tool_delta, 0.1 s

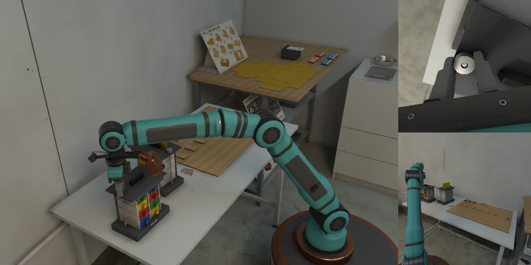R -302 835 1095, 0 100 0, -5 0 100, 25. Base. Camera 1045, -1 48 88, 100 2 0

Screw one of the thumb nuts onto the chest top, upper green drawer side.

R500500500500500502490 B500500500
